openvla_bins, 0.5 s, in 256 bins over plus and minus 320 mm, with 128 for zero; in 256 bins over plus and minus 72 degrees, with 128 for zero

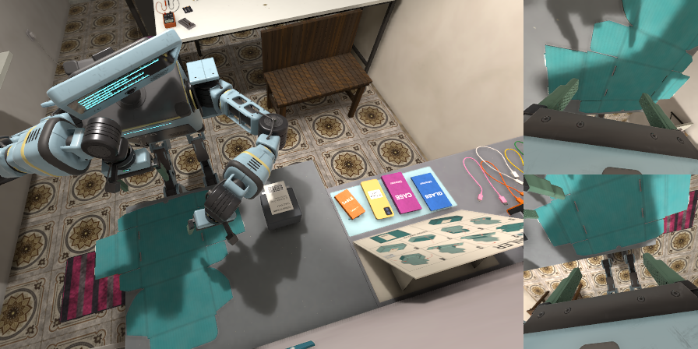R -345 21 724, 4 49 87, -96 26 -10, 110. L -170 164 787, -35 44 83, -87 17 -46, 110. Base. Camera 862, -4 -49 -87

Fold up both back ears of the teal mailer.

128 128 128 128 128 128 255 144 131 124 125 156 119 255 128 128 128
